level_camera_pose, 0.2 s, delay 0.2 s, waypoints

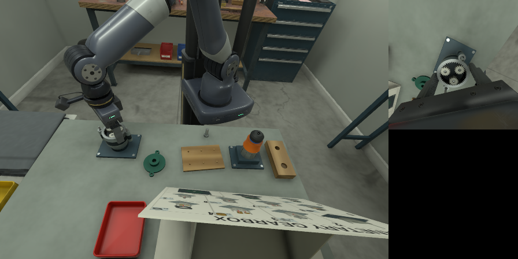R -226 439 366, 1 100 0, -66 0 75, 76. Base. Camera 522, 5 75 66, 100 -7 0
R443610341501600500434500575076 B500500500

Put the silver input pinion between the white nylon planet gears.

R443605341501600500434500575081 B501500501
